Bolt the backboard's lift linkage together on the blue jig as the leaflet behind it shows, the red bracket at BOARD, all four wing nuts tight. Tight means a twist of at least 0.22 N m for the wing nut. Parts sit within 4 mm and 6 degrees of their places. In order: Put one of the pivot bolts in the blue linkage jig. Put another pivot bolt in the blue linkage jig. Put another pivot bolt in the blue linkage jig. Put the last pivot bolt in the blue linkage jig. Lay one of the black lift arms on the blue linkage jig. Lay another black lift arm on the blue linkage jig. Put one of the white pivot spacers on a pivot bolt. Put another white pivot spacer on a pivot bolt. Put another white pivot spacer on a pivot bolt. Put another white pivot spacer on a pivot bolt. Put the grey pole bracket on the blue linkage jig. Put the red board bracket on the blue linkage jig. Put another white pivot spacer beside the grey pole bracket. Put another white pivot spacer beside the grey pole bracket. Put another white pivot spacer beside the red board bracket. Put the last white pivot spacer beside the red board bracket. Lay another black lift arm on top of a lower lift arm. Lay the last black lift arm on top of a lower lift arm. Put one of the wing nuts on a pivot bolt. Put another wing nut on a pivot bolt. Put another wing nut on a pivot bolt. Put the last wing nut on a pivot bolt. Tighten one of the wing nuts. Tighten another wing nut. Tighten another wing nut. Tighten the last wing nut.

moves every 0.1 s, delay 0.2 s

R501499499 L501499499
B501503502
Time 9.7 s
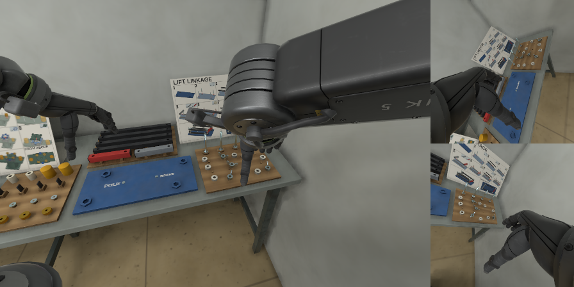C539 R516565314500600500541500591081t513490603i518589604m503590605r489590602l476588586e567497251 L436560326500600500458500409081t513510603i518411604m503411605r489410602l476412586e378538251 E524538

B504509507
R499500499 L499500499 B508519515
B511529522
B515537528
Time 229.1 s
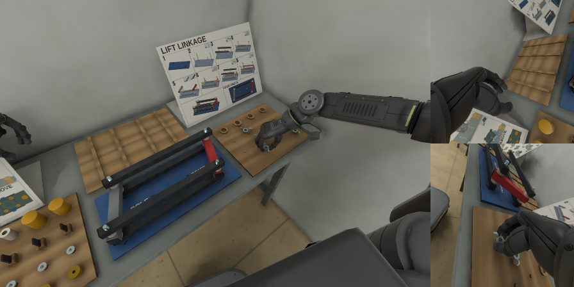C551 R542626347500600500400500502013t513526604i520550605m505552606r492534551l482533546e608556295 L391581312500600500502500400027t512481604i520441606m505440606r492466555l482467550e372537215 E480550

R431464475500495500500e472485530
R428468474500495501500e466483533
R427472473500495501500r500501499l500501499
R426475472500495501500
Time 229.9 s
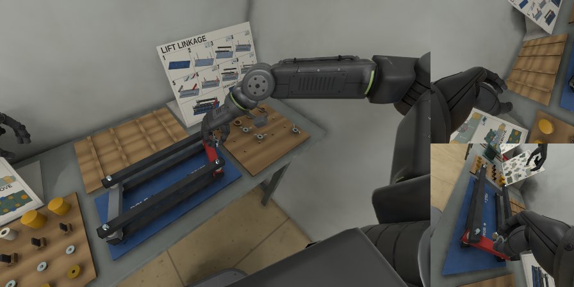C551 R499602333501600500400501491013t513525604i520549605m505552606r492535548l482534543e588544314 L391580312500600500502500400027t512481604i520441606m505440606r492466555l482467550e372537215 E480550

R423486472500495501500e426485519
R423488472500495501500e424488513
R422492472500495502500e423495508
R423496472500495502500e421500502
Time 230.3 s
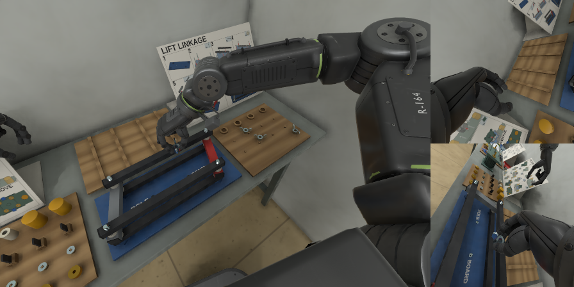C551 R470595323501600500401501484013t513525604i520549605m505552606r491536547l482535543e565537323 L391581312500600500502500400027t512481604i520441606m505440606r492466555l482467550e372537215 E480550

R426504473500495502500e424506497
R432513475500495501500e430513493
R447522480500496501500e444518492
R467526487e463518494
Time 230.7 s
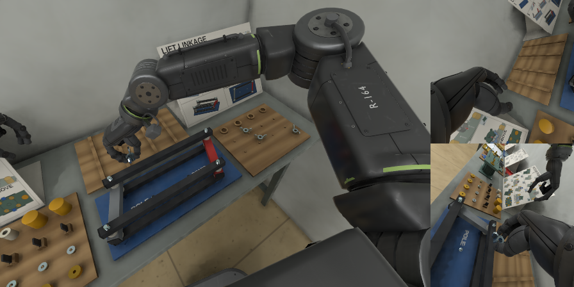C551 R444594314501600500402501478013t513525604i520549605m505552606r491536547l482535543e539536325 L391581312500600500502500400027t512481604i520441606m505440606r492466555l482467550e373537215 E480550

R485522494
R496513498
Ri499493498m499492496l500501500
hold
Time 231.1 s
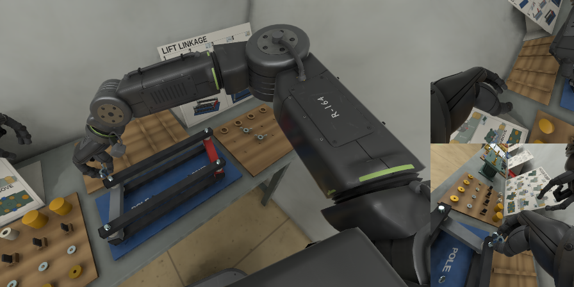C551 R430602308501600500403501474013t513525604i520549605m505552606r491536547l482535543e524541323 L391581312501600500502500400027t512481604i520441606m505440606r492466555l482467550e373537215 E480550

R501500499500499501500
hold
hold
hold
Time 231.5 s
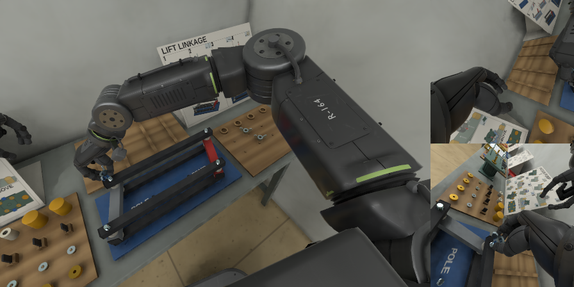C551 R429603308500600500403500474012t513525604i521549605m504551605r491536547l482535543e523542323 L391581312500600500502500400027t512481604i520441606m505440606r492466555l482467550e373537215 E480550

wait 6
R502499500
hold
hold
hold
R503501499
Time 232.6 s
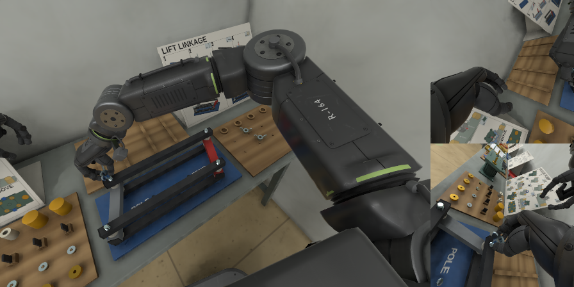C551 R430603309500600500404500474012t513525604i521549605m504551605r491536547l482536543e524543323 L391581312501600500502500400027t512481604i520441606m505440606r492466555l482467550e373537215 E480550

R505503498
R505504498
R503504498501501500500
R502504499
R501504499
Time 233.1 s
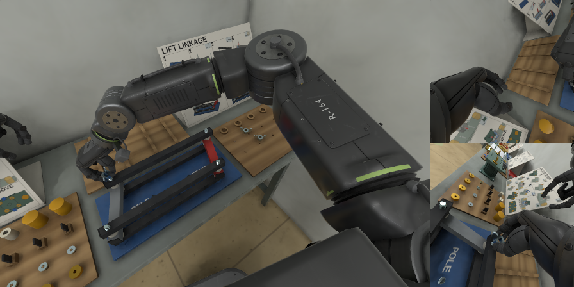C551 R430604308500600500404500474012t513525604i521549605m504551605r491536547l482536543e524543323 L391581312501600500502500400027t512481604i520441606m505440606r492466555l482467550e373537215 E480550

R501504499500500500500
R502504499
R502503500
hold
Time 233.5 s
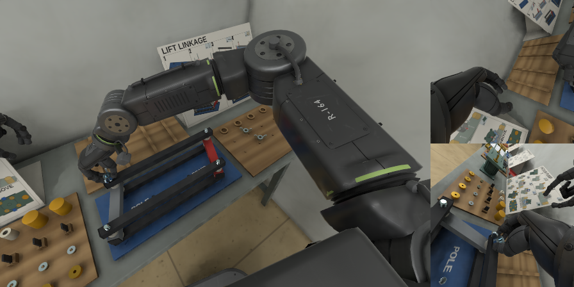C551 R431606308500600501403500474012t513525604i521549605m504551605r491536547l482536543e524543323 L391581312501600500502500400027t512481604i520441606m505440606r492466555l482467550e373537215 E480550

hold
R501500499500511500500
R501500499500523500500
R501500499500536500500e491470491
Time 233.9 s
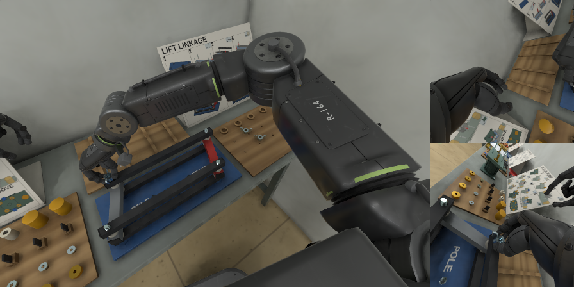C551 R431607308500600500403500474012t513526604i521549605m504551605r491536547l482536543e524544323 L391581312501600500502500400027t512481604i520441606m505440606r492466555l482467550e373537215 E480550

R501500499500545500500
R500500500500552500500
R499500501500556501500
R499500501501558502500
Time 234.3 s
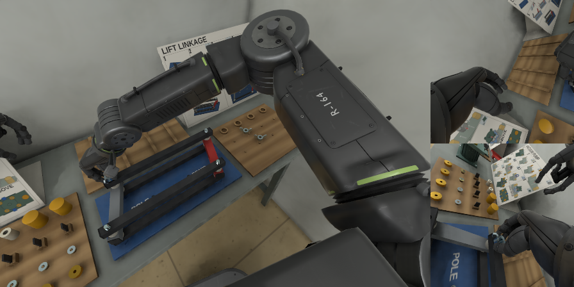C551 R431607308501600500400501502012t512526604i521549605m504552605r491536547l482536543e522535321 L391581312501600500502500400027t512481604i520441606m505440606r492466555l482467550e373537216 E480550

R499500501501559501500e470517490
R500500500501559501500e468532491
R501500500501558500500e464520484
R502500500501544500500e469504482
